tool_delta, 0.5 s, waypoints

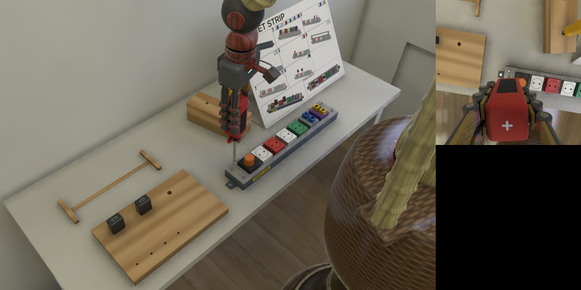R 46 658 723, -1 100 0, 57 0 82, 41. Base. Camera 879, 0 72 69, 100 0 0

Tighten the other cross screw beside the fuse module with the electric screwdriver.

R461492514501499498491 B500500500
